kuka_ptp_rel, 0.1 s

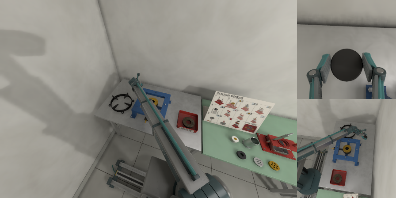R joints -43 84 177 187 -33 -51 -129, 809 572 88, 69 7 -72, 10 -100 0, 56. Torso joints 631. Base. Camera 29 196 837, 62 21 -76, 33 -95 0

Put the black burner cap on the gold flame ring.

PTP_REL {A1 0.17, A2 1.22, A3 -8.1, A4 -8.2, A5 0.85, A6 -0.84, A7 -1.36}
GRIP(46.8)
